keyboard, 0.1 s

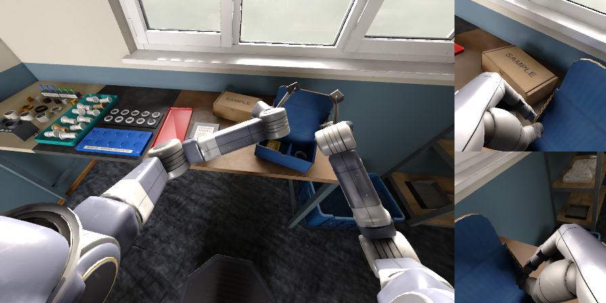R 353 403 448, -7 65 76, 100 0 9, 0, tips 19 39 124, 16 54 126, 7 45 63, -10 43 56, -22 42 51. L 176 404 527, 57 64 51, 66 1 -75, 0, tips 18 -39 124, 16 -56 127, 7 -45 63, -10 -43 56, -22 -42 51. Base. Head 10 50. Camera 579, 0 77 64, 100 0 0

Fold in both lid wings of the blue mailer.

R> a1 w1
